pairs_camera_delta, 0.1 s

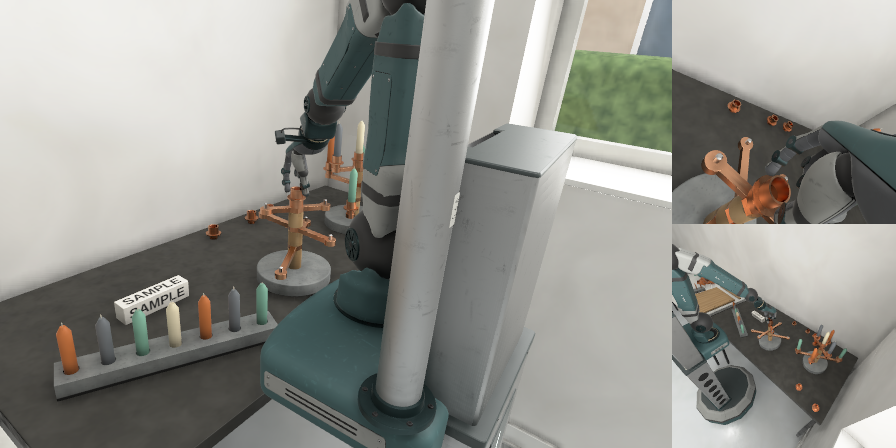R -89 -80 1038, -7 92 40, -36 -39 85, 8, tips -1 31 124, 31 65 125, 6 44 70. Base. Camera 1342, 7 -91 -40

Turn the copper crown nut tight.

position x=+0 y=+0 z=+0 grip=-2 thumb thumb_x=-2 thumb_y=+1 thumb_z=+0 index index_x=+2 index_y=-2 index_z=+0 middle middle_x=+0 middle_y=+0 middle_z=+0 | base forward=+0 left=+0 turn_left=+0.0
